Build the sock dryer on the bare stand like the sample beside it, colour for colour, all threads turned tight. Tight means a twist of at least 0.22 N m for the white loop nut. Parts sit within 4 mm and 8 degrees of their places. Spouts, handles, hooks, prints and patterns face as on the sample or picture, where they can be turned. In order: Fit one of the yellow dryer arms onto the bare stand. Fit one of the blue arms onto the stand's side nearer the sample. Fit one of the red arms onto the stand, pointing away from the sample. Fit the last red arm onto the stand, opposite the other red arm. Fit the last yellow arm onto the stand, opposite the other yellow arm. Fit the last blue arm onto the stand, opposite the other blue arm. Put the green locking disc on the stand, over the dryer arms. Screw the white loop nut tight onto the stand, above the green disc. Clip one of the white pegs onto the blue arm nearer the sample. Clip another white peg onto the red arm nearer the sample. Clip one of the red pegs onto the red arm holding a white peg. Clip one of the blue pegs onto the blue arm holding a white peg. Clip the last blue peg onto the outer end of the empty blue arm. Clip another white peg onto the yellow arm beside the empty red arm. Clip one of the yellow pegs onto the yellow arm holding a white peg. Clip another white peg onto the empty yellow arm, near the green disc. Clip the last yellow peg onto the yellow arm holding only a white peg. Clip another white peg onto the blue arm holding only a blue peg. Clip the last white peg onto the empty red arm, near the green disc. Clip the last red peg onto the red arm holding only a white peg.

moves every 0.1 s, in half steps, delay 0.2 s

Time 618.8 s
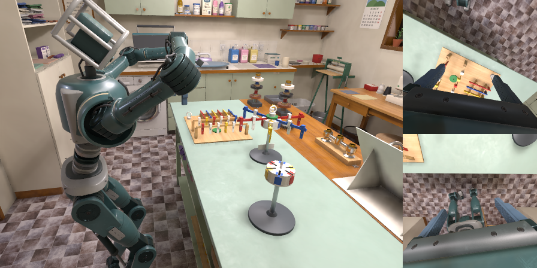C526 R474575484500600500545500411110e484534411 L468598599501600500455500589110e394554605

hold
B501501497
B503503489
B505506478
B508509467
B511513457
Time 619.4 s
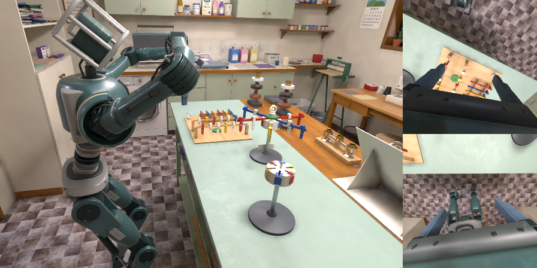C526 R474575483500600500542500409110e482534409 L472598598501600500458500591110e399554607

B513515448
B515517439
B517519432
B519521426
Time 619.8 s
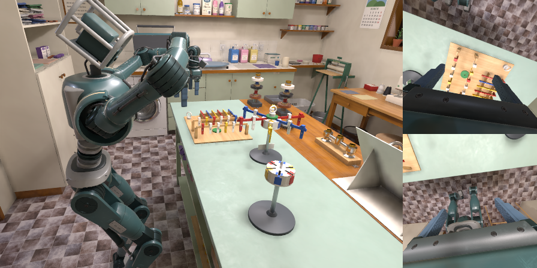C526 R476575478500600500528500404110e473534404 L491598592501600500472500596110e419554611

B520521422
B521522419
B521522418
B521522419
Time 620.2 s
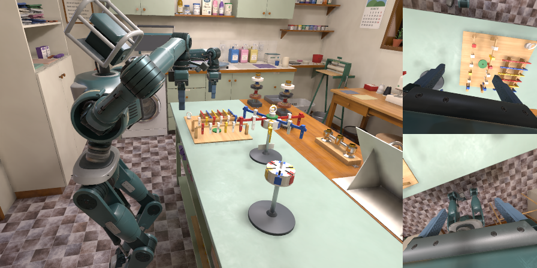C526 R478575469500600500506500400110e458534398 L518598577500600500494500600110e453554612

B520522422
B519521424
B518520429
B516517436
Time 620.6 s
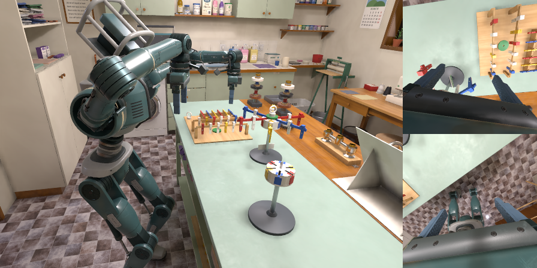C526 R478575460500600500483500401110e442534395 L541598556500600500517500598110e486554605

B514515444
B512513454
B509511464
B506508474
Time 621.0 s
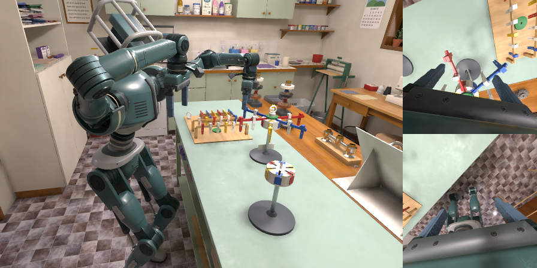C526 R476575454500600500466500406110e430534396 L555598537500600500534500594110e509554595

B503504485
hold
hold
hold
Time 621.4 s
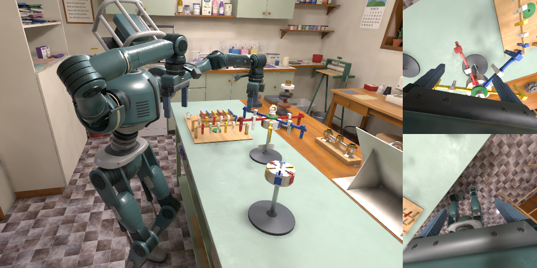C526 R475575452500600500462500408110e426534397 L558598531500600500538500592110e515554591

hold
hold
R492500477500504500500 L496502522500494500500
R482500453500510500500 L492504550500484500500
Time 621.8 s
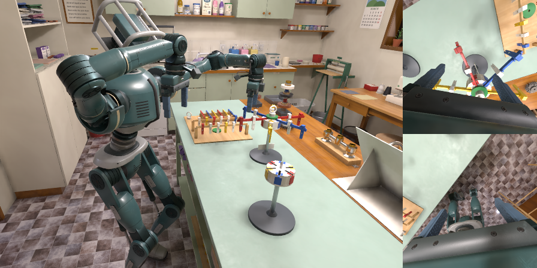C526 R475575452500600500462500408110e426534397 L558598531500600499538500592110e515554591

R474500432500514500500 L487506586500470500500
R469500422500516500500e439530465 L482508611500460500460
R467500413500518500500e433534466 L479510629500450500460
R464500408500520500500e434542468 L477510635502444501460
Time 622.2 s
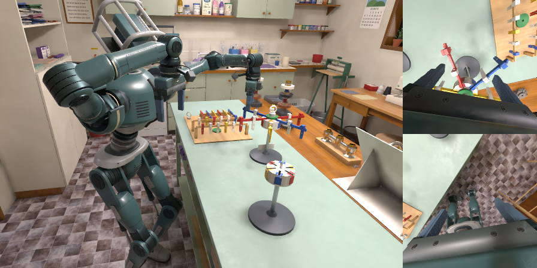C526 R471575439500600500454500411110e417540390 L556599547501600499520501598106e509557605

R465502406499520502500e437544473 L479510636501440502460
R466502404499520502500 L479510636501438502460
R466500409498520501500 L478516637500434500460
R468500418498518501500 L480524634500434500460
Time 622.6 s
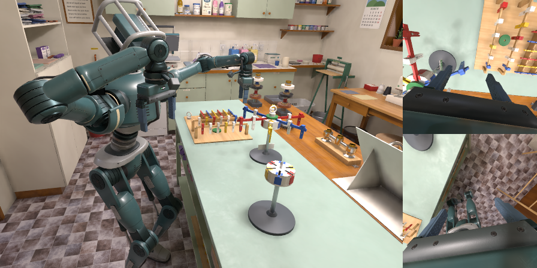C526 R463575420500600501441501419110e403549384 L551601576500600500477500597070e496566622

R473500429498516501500e460526493 L479540627502436501461
R480500442500512500500e465514498 L482556624502436501500
R487500467500506500500e477504501 L481564622502436501500
L481564622502438501500
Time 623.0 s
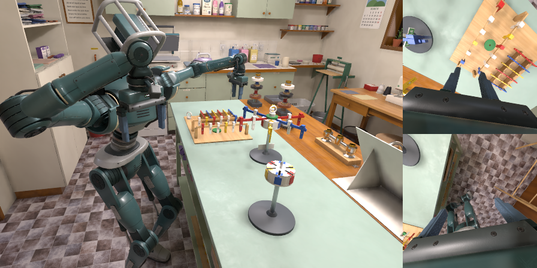C526 R458575405500600500432500426110e394555383 L547609603500600499435500576034e482577631

L481564622502440501500
R502500501 L483564620501442498500e455536512
L482564620501442498500
L482564620502444501500
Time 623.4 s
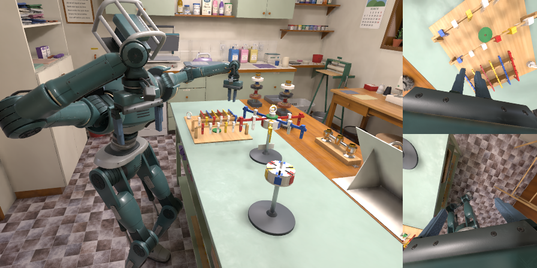C526 R457575403500600500432500427110e393555383 L543623629500600499408500540022e471585635

L482564620502448501500
L483564620502450499500e496506501
L482562618502454499500e509502498
L484556610501460498500e522492496
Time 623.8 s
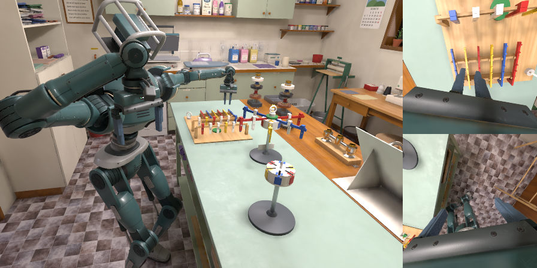C526 R457575403500600500432500427110e393555383 L539637655500600499400500501022e467588636

L489544586501472498500e529488494
L495528561502482499500
L502512530502492499500
hold
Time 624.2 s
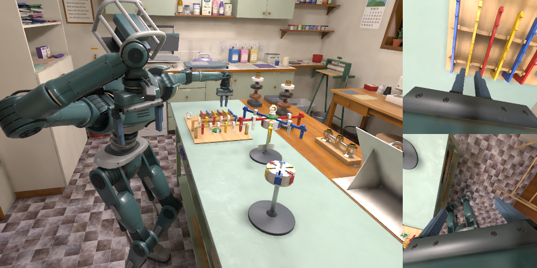C526 R457575403500600500432500427110e393555383 L536647673500600499402500478022e472586635

L502498501
hold
hold
L505518497
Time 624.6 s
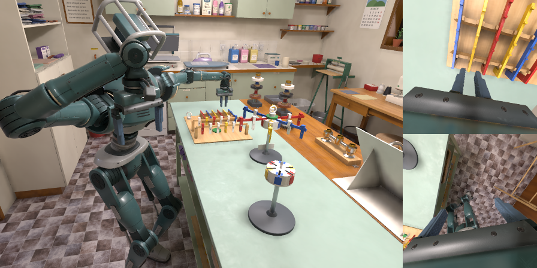C526 R457575403500600500432500427110e393555383 L536647674500600500403500477022e473586635

L506534495
L505536497
L502526501
L500514500
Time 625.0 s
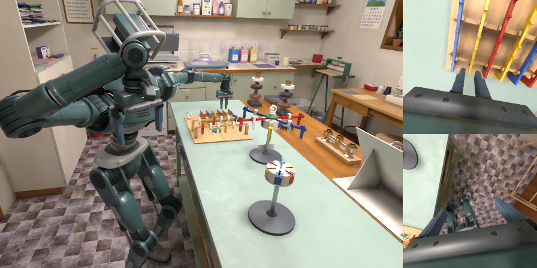C526 R457575403500600500432500427110e393555383 L537653674500600500403500477022e475585634

hold
hold
L500500500500500500478
hold
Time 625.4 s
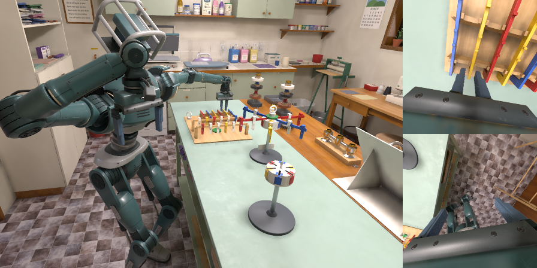C526 R457575403500600500432500427110e393555383 L537655674500600500403500478022e475584634

hold
hold
hold
hold
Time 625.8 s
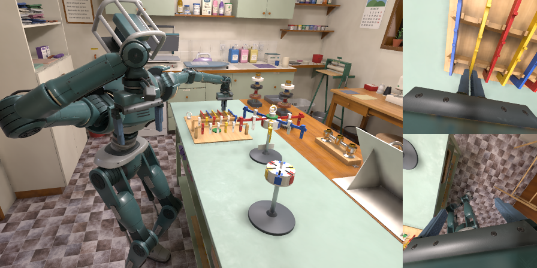C526 R457575403500600500432500427110e393555383 L537655674500600500403500478005e475584634

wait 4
L499498502
hold
hold
hold
L500480500e497492503
L501456498e492492506
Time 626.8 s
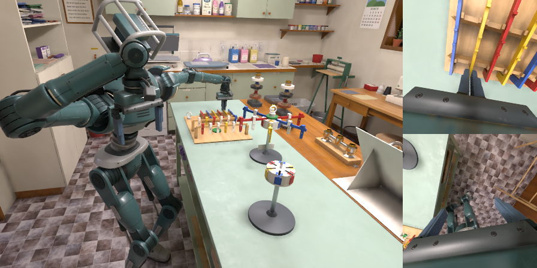C526 R457575403500600500432500427110e393555383 L537654674500600500403500478005e475584634

L500430494
L501414488498502499500
L505420468498506501500
L507440442499508502500
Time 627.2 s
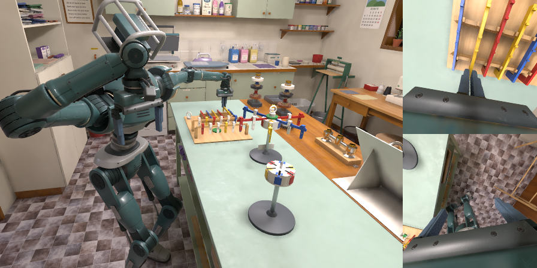C526 R457575403500600500432500427110e393555383 L537643673501600500403501478005e472583635

L512448410501514502500
L514450389500518500500
L517450380498522499500
L515452377498522501500
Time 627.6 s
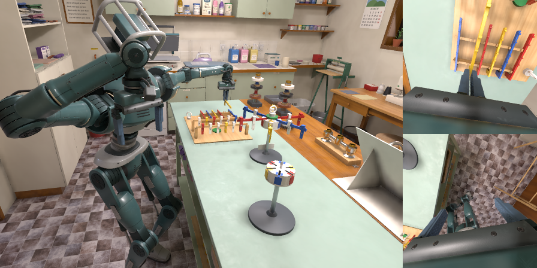C526 R457575403500600500432500427110e393555383 L539630659500600500401500486005e468584636

L518452376498524501500e523496494
L518452376498526501500
L517452378498528501500
L516452375499528502500
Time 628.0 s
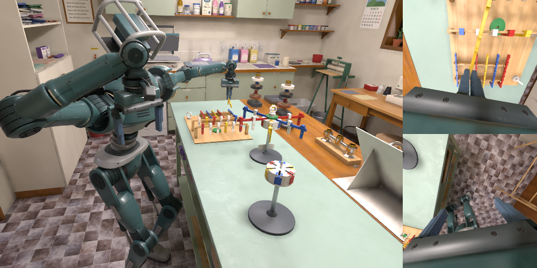C526 R457575403500600500432500427110e393555383 L542619634500600500400500502005e471583636

L517452378499528502500
L517452378498528501500
L517452378498528499500
L517452378498530499500
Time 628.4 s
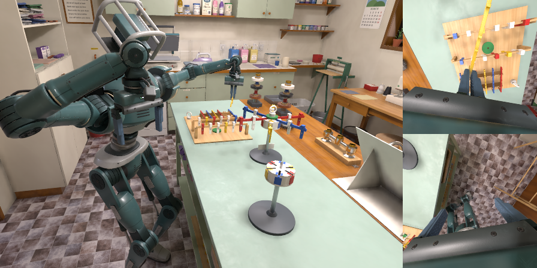C526 R457575403500600500432500427110e393555383 L545609609500600500402499522005e481577632

L517450380500530500500e562452458
L517452380500530500500e560446453
L517460380500530500500
L518472376498530501500
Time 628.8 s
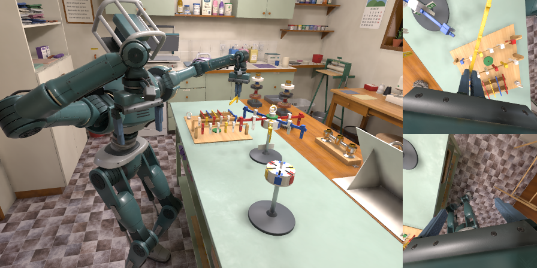C526 R457575403500600500432500427110e393555383 L549597580500600500411500545005e494567623

L518484374498530501500
L517494372500532500500
L517498372501532498500e554466414
L517498370498532499500e547468410
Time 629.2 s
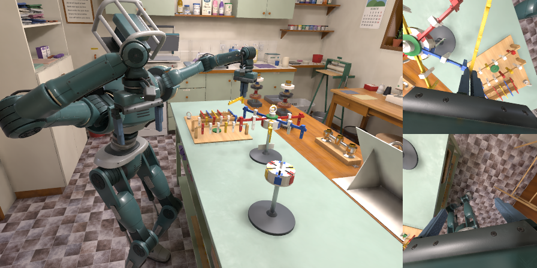C526 R457575403500600500432500427110e393555383 L553593553499600500423499564005e507559608

L519498372498530499500
L519498370498528499500
L519498370498528499500
L519498370498528499500
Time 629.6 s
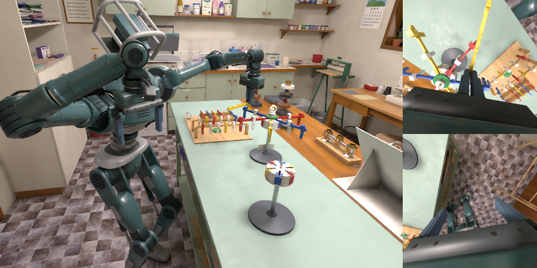C526 R457575403500600500432500427110e393555383 L556593529499600500437499578005e517554586

L519498370501526498500
L519498372501524498500
L518498376499522498500
L517496384499520498500
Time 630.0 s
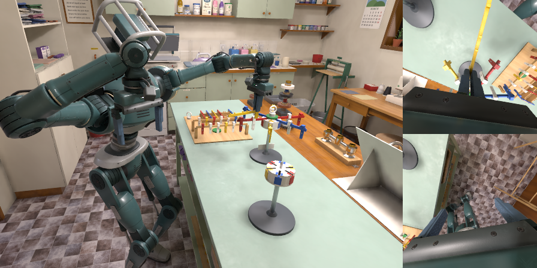C526 R457575403500600500432500427110e393555383 L560592501499600501454499589005e521553559

L514496410499514498500
L511498441499508498500
L508498473
L502498492500502500500
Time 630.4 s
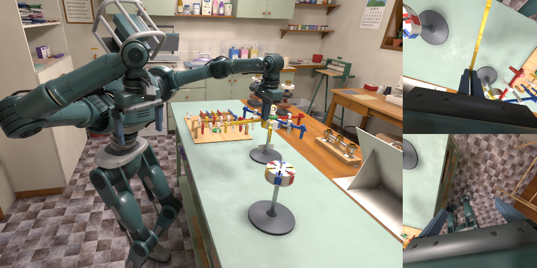C526 R457575403500600500432500427110e393555383 L562592479499600500466500594005e516554534

hold
hold
B500499499
B504495492
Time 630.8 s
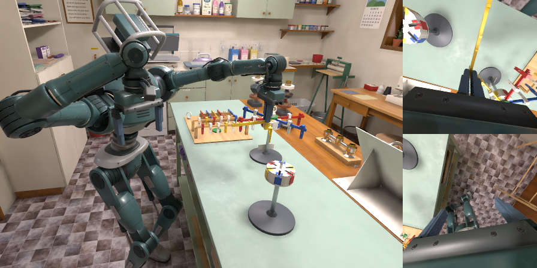C526 R457575403500600500432500427110e393555383 L563592477500600500467500594005e515554532

B511487479
L501502496 B519478464
B523472454
B525470450
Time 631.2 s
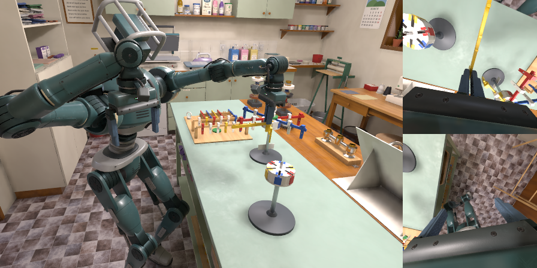C526 R453575396500600500428500431110e388555378 L563592464500600499472501596005e518554521

B523471453
B519477462
B512486476
B504495491
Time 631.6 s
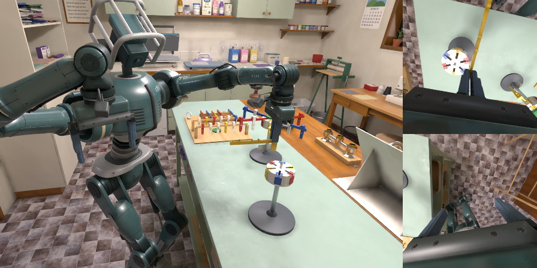C526 R440575376500600500419500441110e373555368 L558592428500600500485500599005e522555491

hold
hold
hold
hold
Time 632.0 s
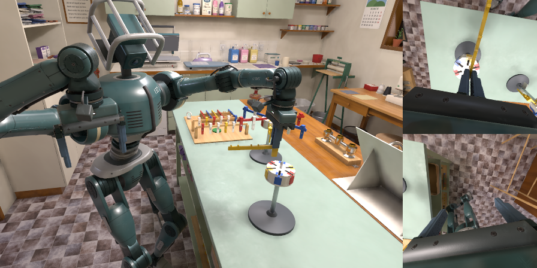C526 R438575375500600500418500442110e372555367 L557592425500600500487500599005e522555488

hold
hold
L500510500
L499520498
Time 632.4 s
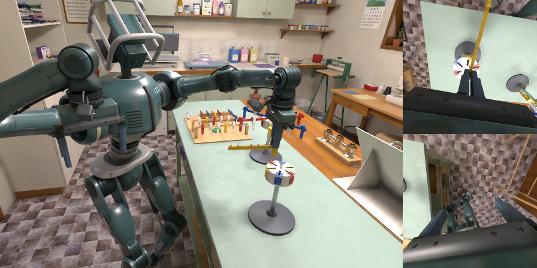C526 R438575374500600500418500442110e372555367 L557592425500600500487500599005e522555488

L499524498
L501522498
L501514498
hold
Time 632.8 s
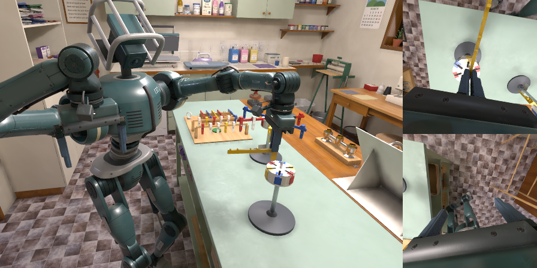C526 R438575374500600500418500442110e372555367 L557596424500600500487500599005e523556489

hold
hold
L505512497497500510500
L510524495496500520500
L509528496496500520500
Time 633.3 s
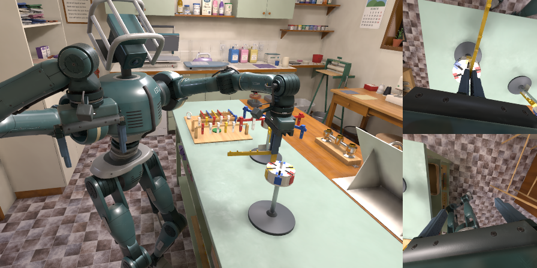C526 R438575374500600500418500442110e372555367 L557597424499600500487500599005e523558488

L505520497498500514500
L501510498
hold
L501502502
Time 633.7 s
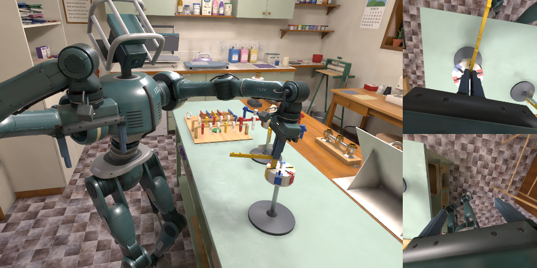C526 R439575374500600500418500442110e372555367 L559602424486599498487501599005e519562481

L500502506
L501502502
L501500496
L499502496
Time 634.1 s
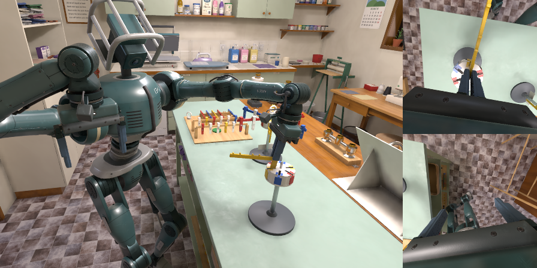C526 R439575374500600500418500442110e372555367 L559603424487599498487501599005e520562483

L498502499
L504502501
L508500502
L504502499501500496500
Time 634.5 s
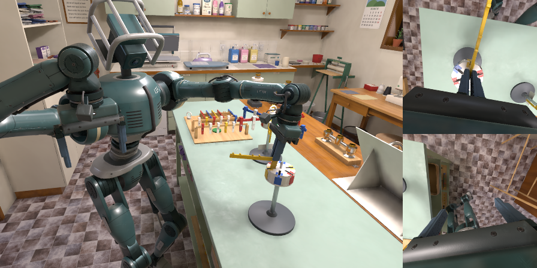C526 R438575374500600500418500442110e372555367 L559603424486599498487500599005e519562481

L500506500501500488500
L496510499503500484500
L496514501501500484500
L496510501501500490500
